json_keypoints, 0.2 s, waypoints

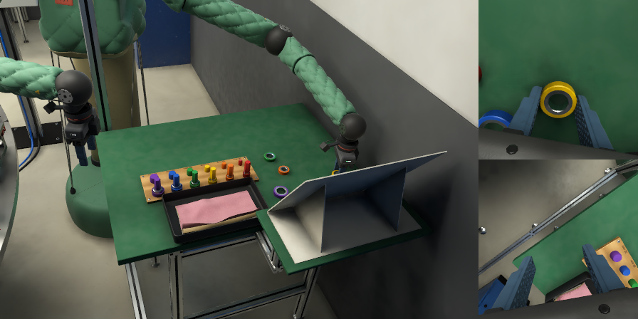R 776 136 1012, 0 0 -100, -99 12 0, 59. L 614 944 795, 1 0 -100, -100 7 -1, 41. Base. Camera 1693 438 1771, -76 10 -64, 7 99 7
{"right": {"points": [775.7, 135.7, 1131.6, 815.3, 131.5, 1011.6, 736.5, 140.8, 1011.6]}, "left": {"points": [613.3, 944.6, 914.8, 583.6, 946.1, 794.6, 644.3, 942.0, 795.0]}, "base": [0.0, 0.0, 0.000]}

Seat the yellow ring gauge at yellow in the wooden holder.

{"right": {"points": [776.3, 136.0, 1132.0, 814.9, 130.7, 1011.8, 736.3, 140.8, 1012.3]}, "left": {"points": [614.2, 938.4, 941.3, 588.5, 940.9, 821.4, 639.2, 937.3, 821.3]}}
